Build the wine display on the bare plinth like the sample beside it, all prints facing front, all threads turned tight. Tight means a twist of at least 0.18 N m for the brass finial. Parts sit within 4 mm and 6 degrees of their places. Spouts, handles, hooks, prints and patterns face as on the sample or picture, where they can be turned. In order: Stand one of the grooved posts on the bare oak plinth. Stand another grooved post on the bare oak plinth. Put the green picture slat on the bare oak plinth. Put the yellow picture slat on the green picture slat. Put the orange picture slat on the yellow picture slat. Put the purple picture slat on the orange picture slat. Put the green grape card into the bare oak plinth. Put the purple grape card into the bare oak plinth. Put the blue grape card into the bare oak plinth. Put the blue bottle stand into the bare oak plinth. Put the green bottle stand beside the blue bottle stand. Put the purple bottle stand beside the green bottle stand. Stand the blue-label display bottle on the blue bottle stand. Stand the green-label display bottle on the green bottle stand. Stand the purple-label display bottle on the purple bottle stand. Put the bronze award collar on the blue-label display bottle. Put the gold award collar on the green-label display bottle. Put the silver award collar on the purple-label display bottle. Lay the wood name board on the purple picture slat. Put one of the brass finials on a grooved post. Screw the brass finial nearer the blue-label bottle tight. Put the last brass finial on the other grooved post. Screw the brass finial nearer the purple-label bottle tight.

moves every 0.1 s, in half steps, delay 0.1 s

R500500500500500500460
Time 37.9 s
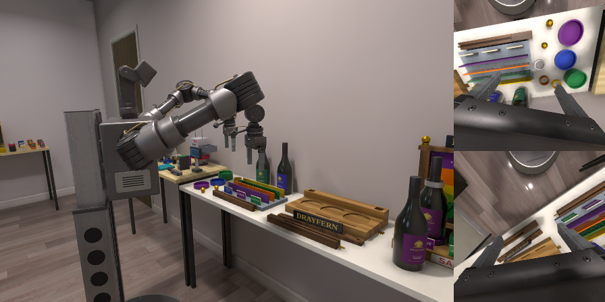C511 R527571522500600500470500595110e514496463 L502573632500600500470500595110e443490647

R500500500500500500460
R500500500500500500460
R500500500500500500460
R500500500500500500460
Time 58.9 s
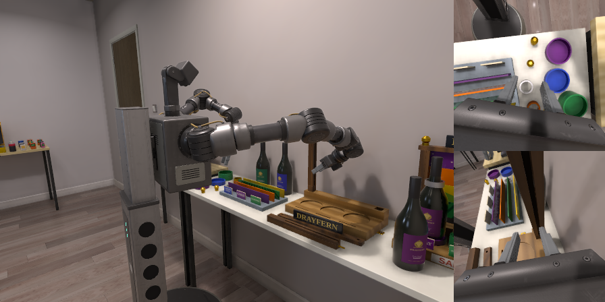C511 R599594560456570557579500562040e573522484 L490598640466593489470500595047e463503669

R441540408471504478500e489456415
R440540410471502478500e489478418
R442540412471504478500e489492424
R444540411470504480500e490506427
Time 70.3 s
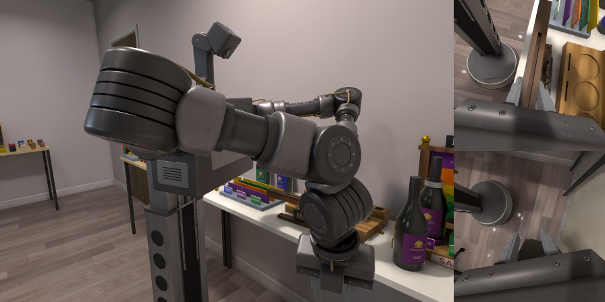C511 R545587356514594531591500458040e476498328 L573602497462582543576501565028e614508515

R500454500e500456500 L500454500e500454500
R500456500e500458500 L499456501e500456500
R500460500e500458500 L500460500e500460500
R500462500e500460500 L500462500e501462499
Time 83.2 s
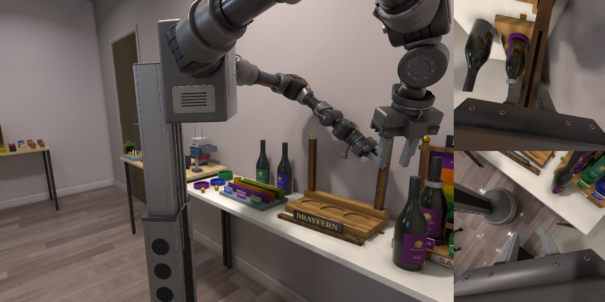C511 R590540396500594534600500499040e540450342 L653572508554561442577490563028e581491585

L501510493
L500510494
hold
hold
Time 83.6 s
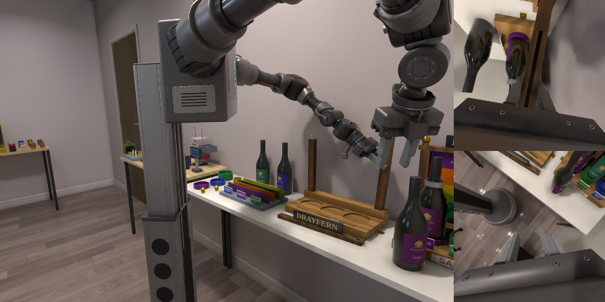C511 R589540396501594534600500499040e540450342 L653572507555560442577489563028e581492585

hold
L503506497
L501504499
L500504497
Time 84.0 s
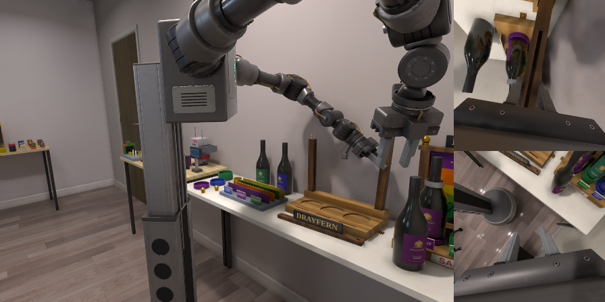C511 R590540396500594534600500499040e540450342 L653572507555560442577490563028e581492585

L500504497
hold
L500506497
L500508497
L500510497
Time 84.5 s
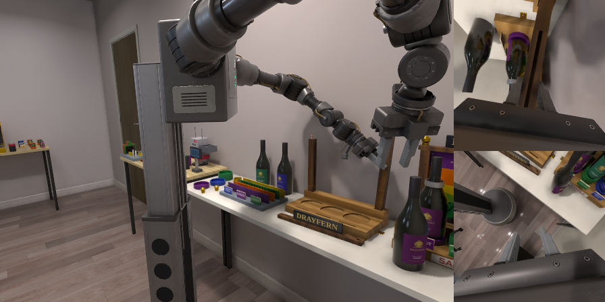C511 R590540396500594534600500499040e540450342 L653572507555560442577489562028e581492585

L500512497
hold
hold
L501506501
L500500503
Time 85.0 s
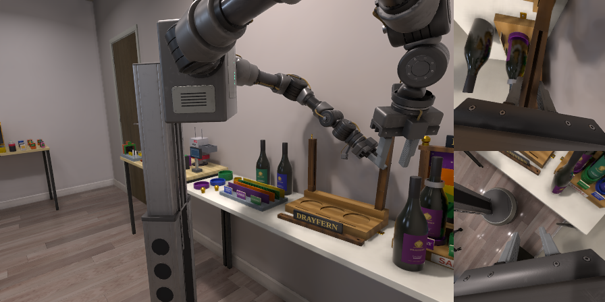C511 R589540396501594534600500499040e540450342 L653572507555560442577489562028e581492585

L499498501
hold
L497500497
L498500496499500501500
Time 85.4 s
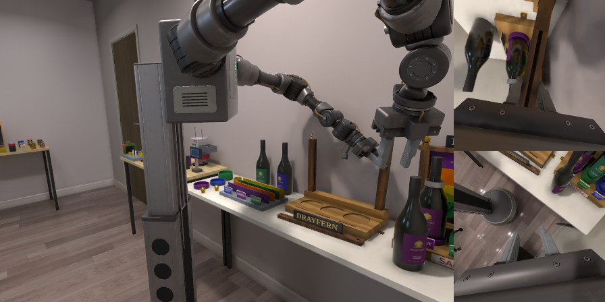C511 R590540396500594534600500499040e540450342 L653572507554560441578491562028e581492586

L501498496
L501500496
L500502497
L499504499
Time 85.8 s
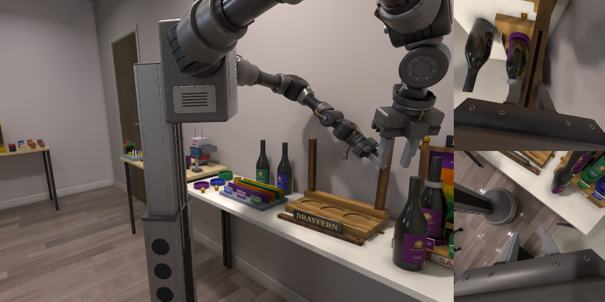C511 R590540396500594534600500499040e540450342 L653572507554561442578490562028e581492585

L500504500
hold
hold
hold
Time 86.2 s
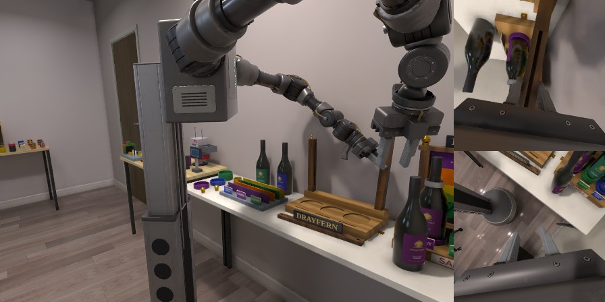C511 R590540396500594534600500499040e540450342 L653572507554560442578491562028e581492585

L500502506493500502500
L500502514489500500500
L502502518486500500500
L502504518486500500500
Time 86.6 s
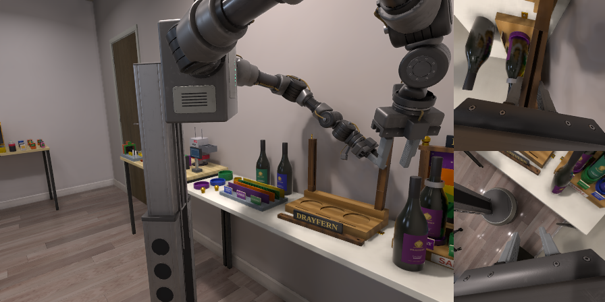C511 R590540396500594534600500499040e540450342 L654572510554557438578495563028e580494587

L502506518487500502500
L502510516489500500500
L503520511493500502500
L502530507
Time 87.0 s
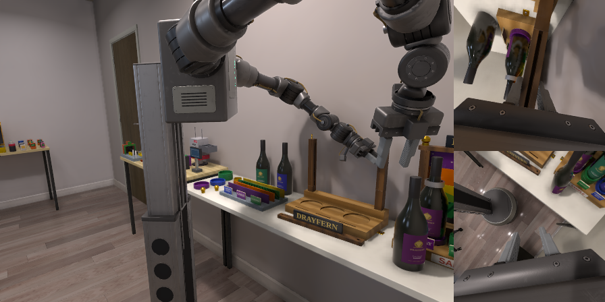C511 R590540396500594534600500499040e540450342 L654572513554553435578499563028e577497589

L500528503
hold
hold
L501518501
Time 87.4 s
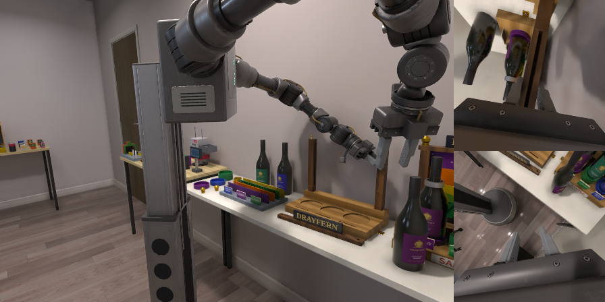C511 R589540396501594534600500499040e540450342 L654574513554553434577500563028e577498589

L501520501
L500526500
L500534500
L500548500e501526482
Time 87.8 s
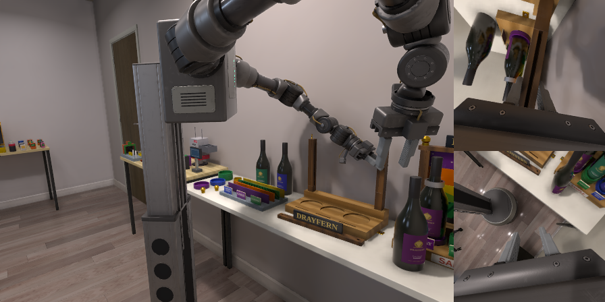C511 R589540396501594534600500499040e540450342 L654576513554553434578500563028e577499588

L500558500e501534476
R506502500 L500564500e496542475
L500564500e496544472
L500556500
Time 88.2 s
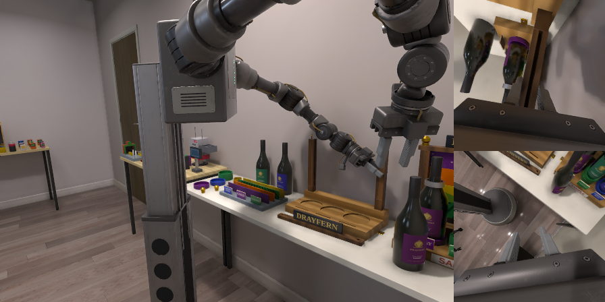C511 R589540396501594534600500499040e540450342 L654585513554553434578500563028e577505584

L500544500
L500532500
L500530500
L500518500
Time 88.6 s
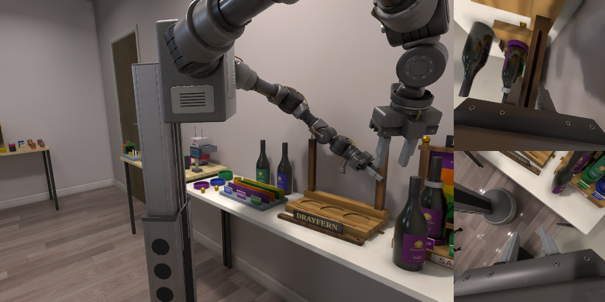C511 R589540396501594534600500499040e540450343 L654586513554552434578500563028e577507583

L500508500
L500504500
hold
hold
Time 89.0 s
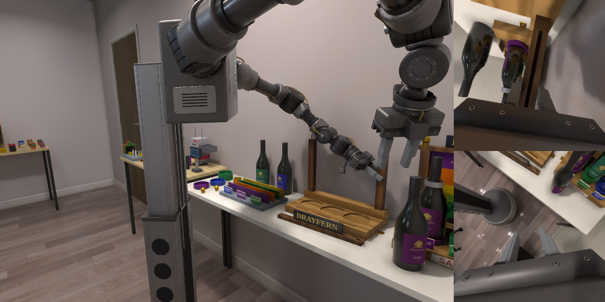C511 R590540396500594534600500499040e540450342 L654586513554553434577500563028e577507584

hold
L499504499501500501512
hold
hold
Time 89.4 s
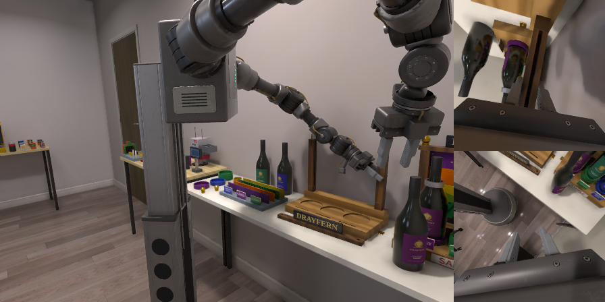C511 R590540396500594534600500499040e540450342 L654586513554553434577500563028e577507584

hold
hold
hold
hold
hold
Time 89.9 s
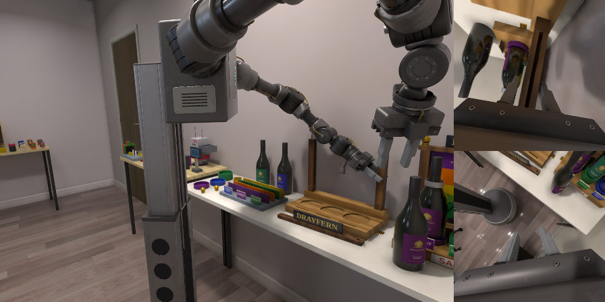C511 R590540396500594534600500499040e540450342 L654586513554553434577500563040e577507584

hold
hold
L499498501
L490488513
L478478526
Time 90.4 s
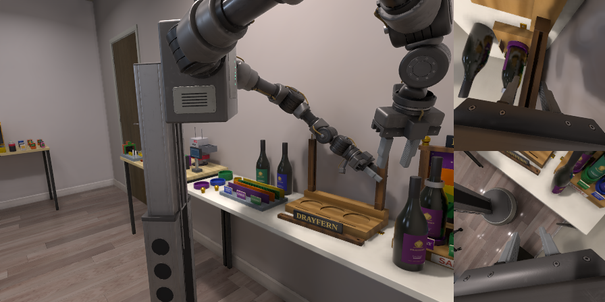C511 R590540396500594534600500499040e540450342 L653585514553553434577500563040e576506585

L460460536501500501500
L440448537504500504500e478440573
L426434529509498505500e477424574
L414432518512498508500
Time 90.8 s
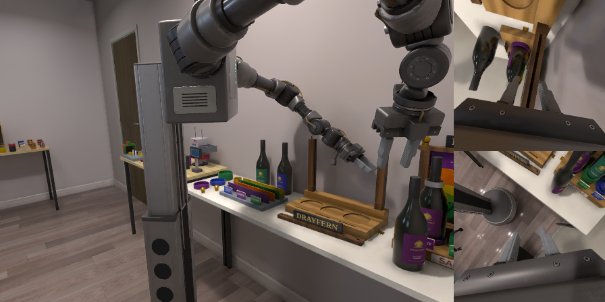C511 R590540396500594534600500499040e540451343 L642575521553557437577500564040e572494599

L410430511512498511500
L410434511513498512500
L411446518513498512500e467442546
L413458528512496511500e464448543
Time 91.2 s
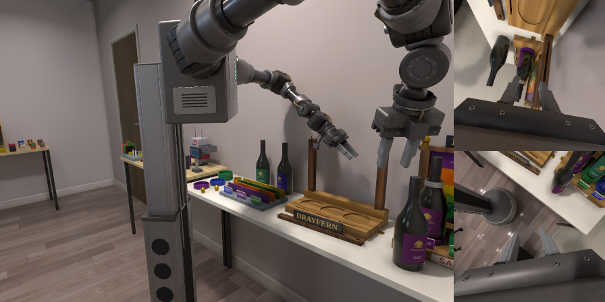C511 R590540396500594534600500499040e539451342 L621561525549567444575500566040e565481611

L415476541513496512500
L419494550513498512500
L423518564512498514500
L424532574512496514500e435512546
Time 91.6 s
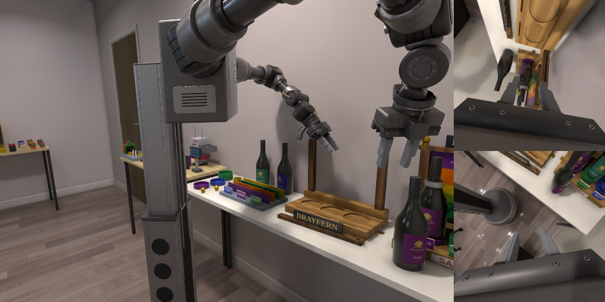C511 R590540396500594534600500499040e540450343 L605561537544576452573500568040e555476620

L427542580513496512500
L427546585513498512500
L427546585513498512500
L426546584513496512500
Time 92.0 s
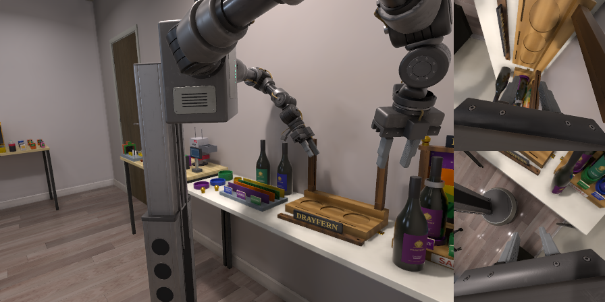C511 R590540396500594534600500499040e540450343 L592569552539582459572500569040e541478629

L427548583513496512500
L427548585510496512500
L429546584510496512500
L430544583512496511500
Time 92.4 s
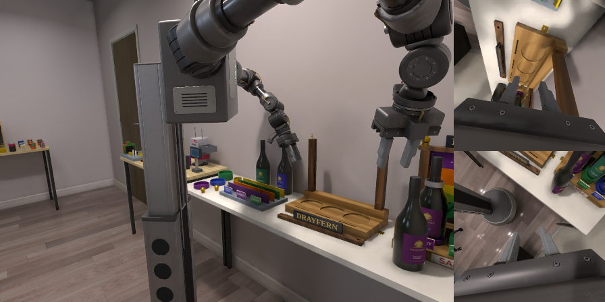C511 R590540396500594534600500499040e540451342 L577579570533589467570500571040e527479635

L442536567510498510500
L458526551509498508500
L478514526
hold
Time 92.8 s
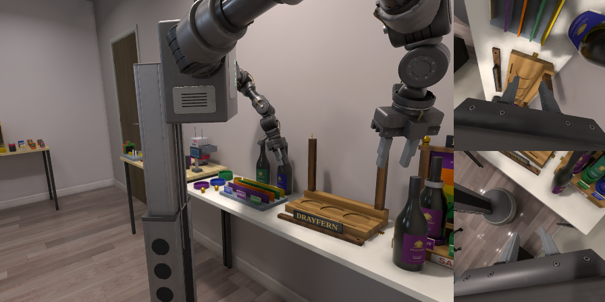C511 R590540396500594534600500499040e540451343 L567585581529592473569500572040e519478637

hold
hold
hold
hold
B500500495
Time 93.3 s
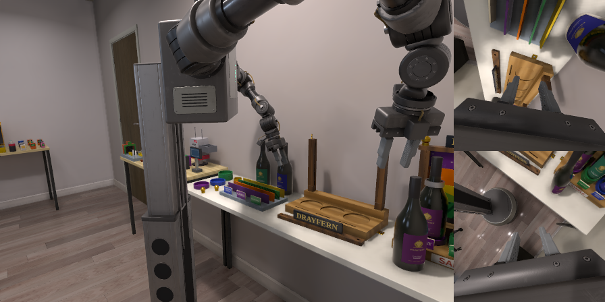C511 R590540396500594534600500499040e540451343 L567585581529592473569500572040e520478637

B500500481
B500500462
R498500496 L501498496 B500500447
R497502492 L501498493 B500500443
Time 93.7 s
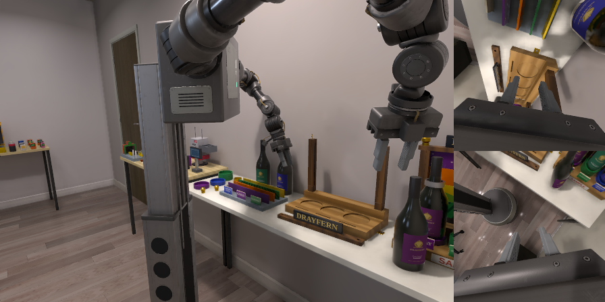C511 R579540383504594534599500487040e526450337 L579585569525592470577500564040e534478632

B500500449
B500500463
R500498506 B500500482
R503496508 L499502507
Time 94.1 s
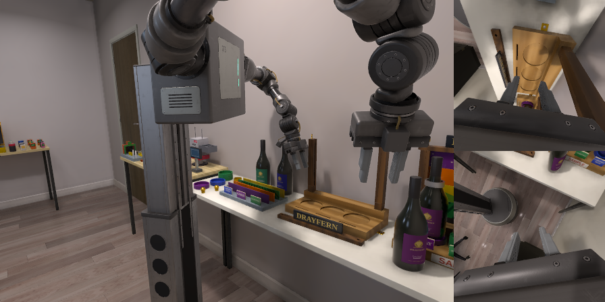C511 R569540372508594534597500478040e508451331 L586584558522592468583500556040e551478624

L499502507
hold
hold
hold
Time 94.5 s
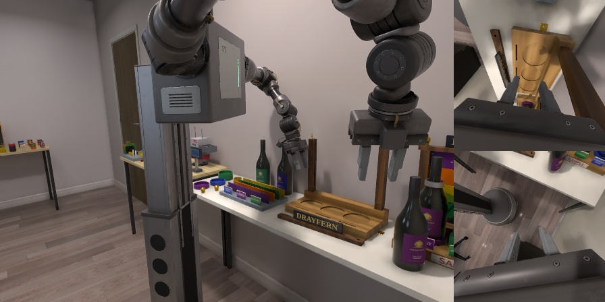C511 R570540374507594533598500478040e509450332 L586585559522592468583500556040e551478624

hold
R500500503
hold
hold
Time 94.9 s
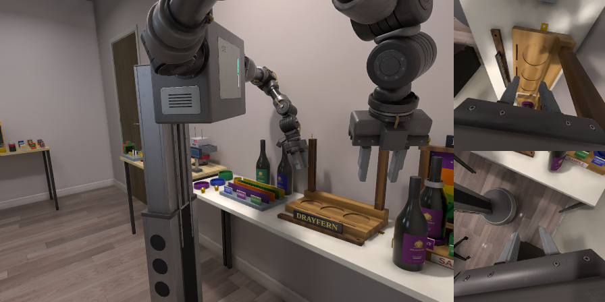C511 R570540374507594533598500478040e509451332 L586585559522592468583500556040e551478624

hold
L486506512503500503491
L470512529506498503500
L451522552510498507500
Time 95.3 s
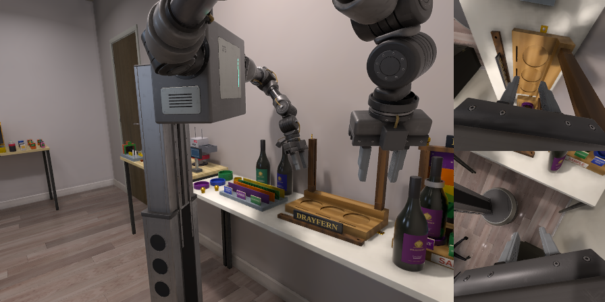C511 R570540374507594533598500478040e509451332 L582587563521593470582499557032e549478625

L435530568513496510500
L430534574513496510500
L427534577513496510500
L427534577514496511500
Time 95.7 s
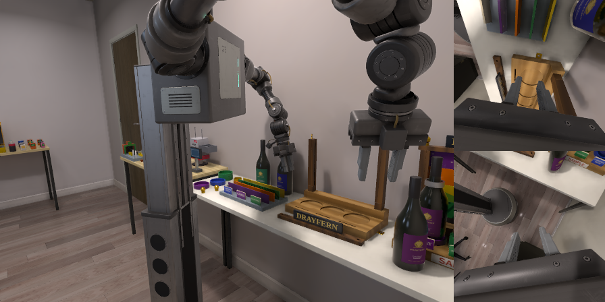C511 R570540374507594533598500478040e509451332 L567594579515597480580500559031e541476628

L429532576514496511500
L429532576514496511500e489492506
L427534577514496511500e496494502
L429534576514498511500e501500501
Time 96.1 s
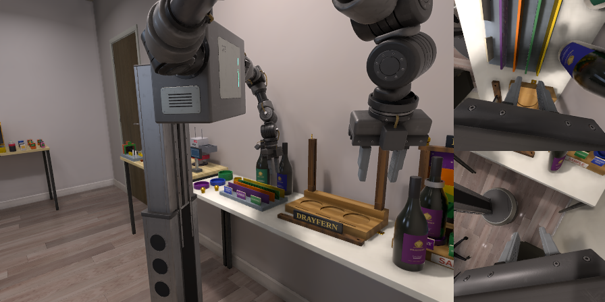C511 R570540374507594533598500478040e509450332 L552601594508599490579500561031e538475629

L429532576514498511500e503504500
L431534573513496512500
L440534564510496510500
L460538542509498505500
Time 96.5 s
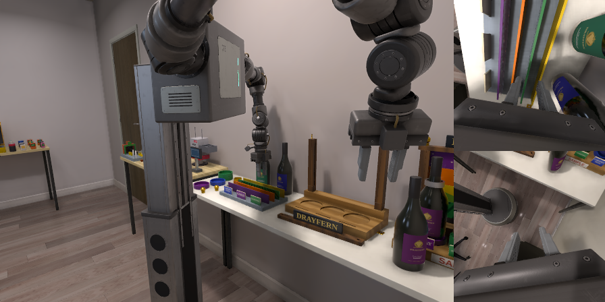C511 R570540374507594533598500478040e509450332 L540607607501600498578500563031e540477628

L481538520e520532491
L496524504501500501500e510524493
L500508500e500508497
hold
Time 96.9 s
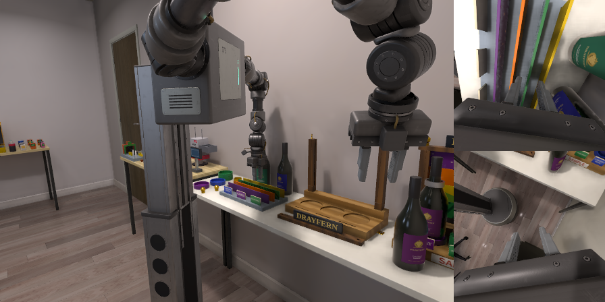C511 R570540374507594533598500478040e509451332 L538612610500600500578500563031e542481627

L499500499
hold
hold
hold
L500510500
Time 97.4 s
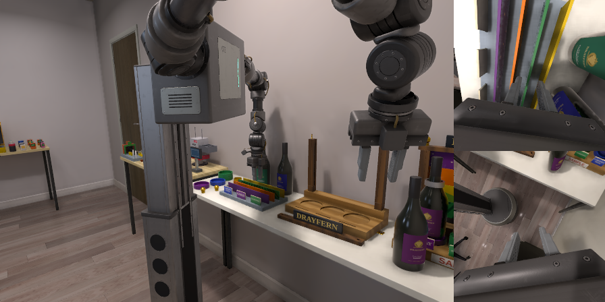C511 R570540374507594533598500478040e509451332 L538612610500600500578500563031e542481627

L499520499
L499534499
L499542499
L499546499
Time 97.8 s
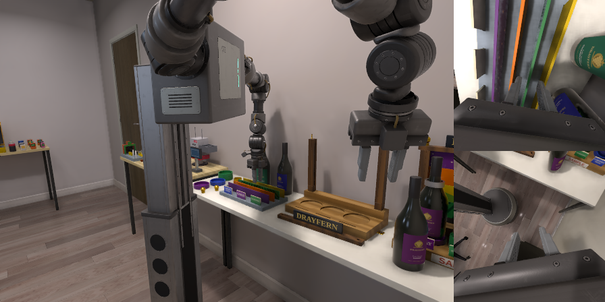C511 R570540374507594533598500478040e509451332 L538617610500600500578500563031e546487625

L501544499
L500534500
L500524500e497524494
Le493514499
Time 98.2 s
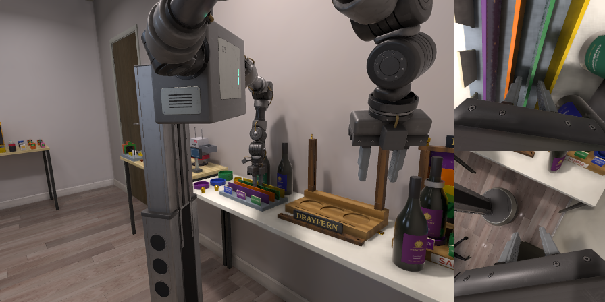C511 R570540374507594533598500478040e509451332 L538625610500600500578500563031e548495622

hold
hold
L500500500
L500500500500500500495
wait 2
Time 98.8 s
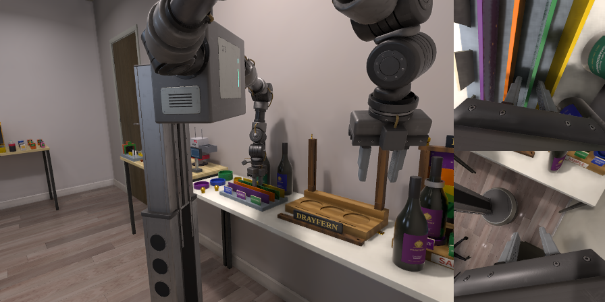C511 R570540374507594533598500478040e509451332 L538626610500600500578500563031e547495622

L500500500500500500495
hold
L500500500500500500495
hold
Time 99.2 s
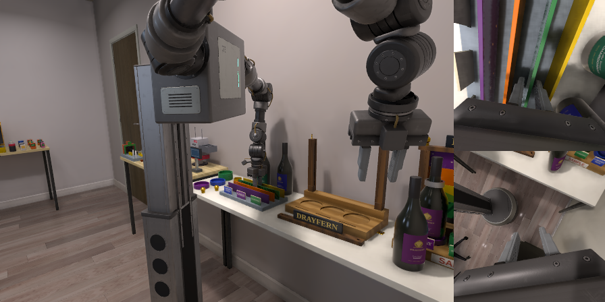C511 R570540374507594533598500478040e509450332 L538626610500600500578500563016e547495622

L500500500500500500495
hold
L500500500500500500497
hold
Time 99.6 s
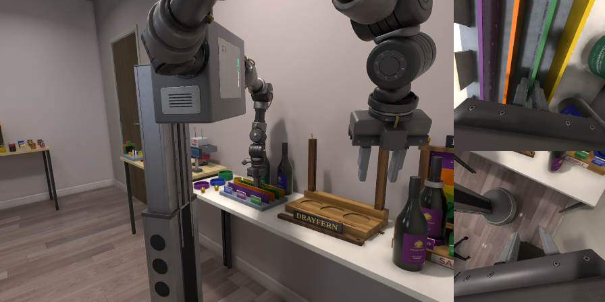C511 R570540374507594533598500478040e509450332 L538626610500600500578500563007e547495622

L500500500500500500497
hold
hold
L500496500
L500478500
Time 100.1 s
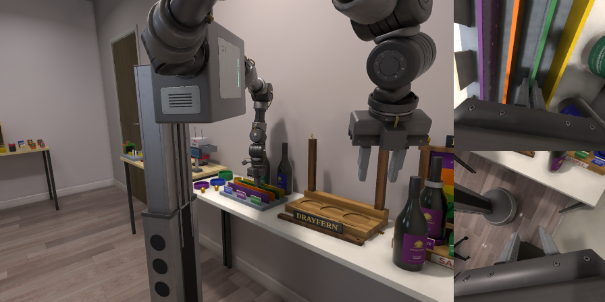C511 R570540374507594533598500478040e509451332 L538626610500600500578500563005e547495622

L500454500500500500505
L501426496
L505408489
L519408471501498499500
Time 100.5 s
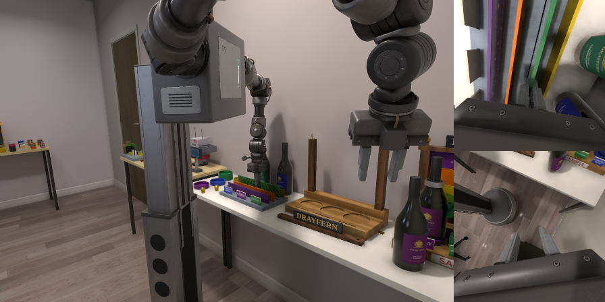C511 R570540374507594533598500478040e509450332 L539612609500600500577500563005e543482627

L533420454
L545430438500500497500
L552436431
L555438425501500499500
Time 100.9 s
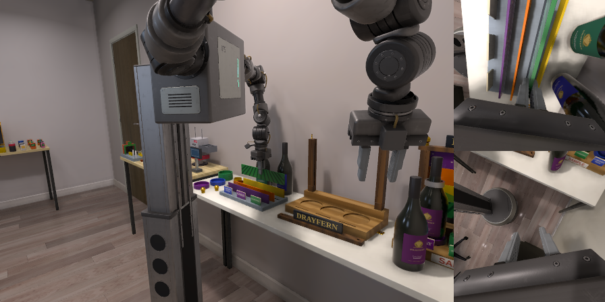C511 R570540374507594533598500478040e509451332 L545599599501600501577498564005e539472629

L556438423
L555438425501500499500
L553440426501500499500
L556440426501500499500
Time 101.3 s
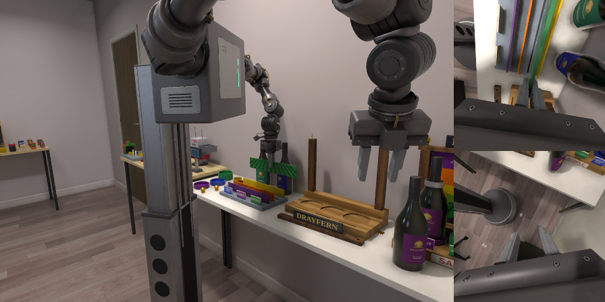C511 R570540374507594533598500478040e509450332 L557585584503600502577497564005e543474627

L559438429501500499500
L563440436503500500500
L568440443504500498500
L574442448e574510460
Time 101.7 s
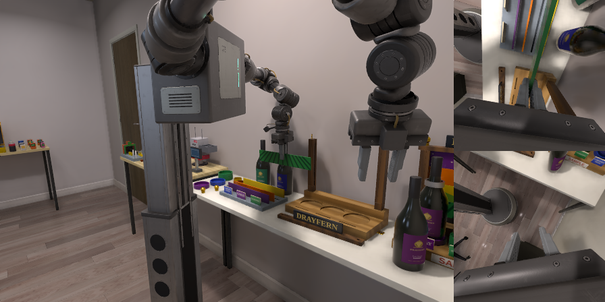C511 R570540374507594533598500478040e509450332 L571571568504600503577495564005e556481621

L577444454501500499500e571488457
L585444459501500499500e568470457
L587444464501500499500e564458456
Re500500500 L590444466503500497500e558448456
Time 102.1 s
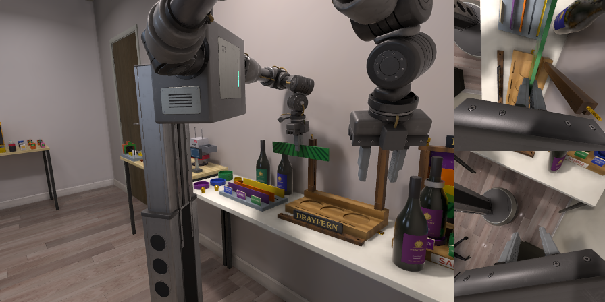C511 R570540374507594533598500478040e509451332 L588559559505600504577494564005e570476612

Re501500501 L590444469e554446455
L591442468e548444452
L590444466501500499500e547440448
L590442466501500496500e541426445
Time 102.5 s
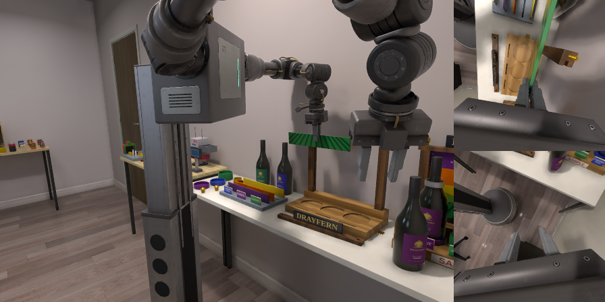C511 R570540374507594533598500478040e509450332 L607548552506600505577492564005e581464602

L590444466501500496500e538424440
L583452471e532432440
L570468475501500499500e527446446
L548494485e519474463
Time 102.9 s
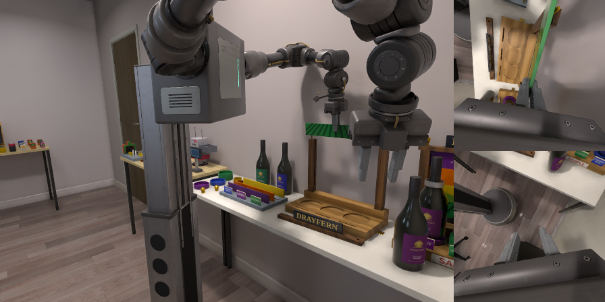C511 R570540374507594533598500478040e509450332 L622539547507600506577491563005e587450589

L524520492501500499500e514502480
L507532498e510514490
L501528501
L500516500
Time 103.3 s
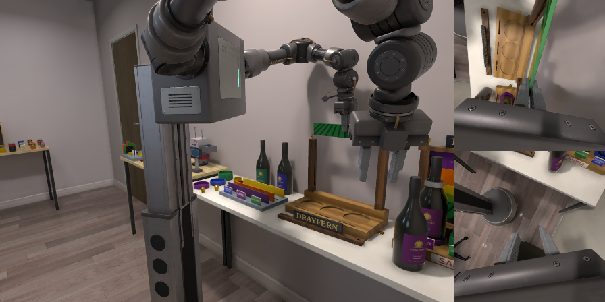C511 R570540374507594533598500478040e509451332 L627542545508599507577490563005e590451586

hold
hold
hold
hold
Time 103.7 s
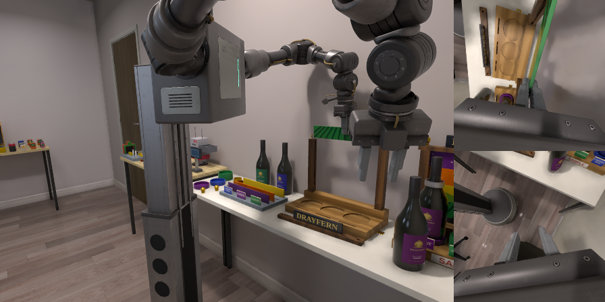C511 R570540374507594533598500478040e509451332 L627544545508599507577490563005e590452586

hold
hold
L500506503
L500512503
L500512503499500499500
